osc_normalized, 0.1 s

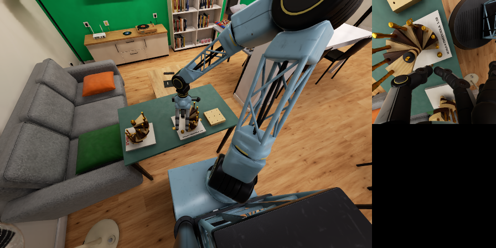R 524 68 976, 0 0 -100, -95 31 0, 1, tips 0 -15 176, 30 124 157, 0 9 178, -30 124 157. Base. Camera 9 185 1639, 54 -14 -83, -25 -97 0

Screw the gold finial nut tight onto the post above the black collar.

[-0.018, 0.009, -0.077, 0.000, 0.000, 0.000, 0.82, 0.000, -0.017, 0.000, 0.000, 0.000, 0.000, 0.000, 0.024, 0.002, 0.000, 0.000, 0.000, 0.000, 0.000, 0.000]
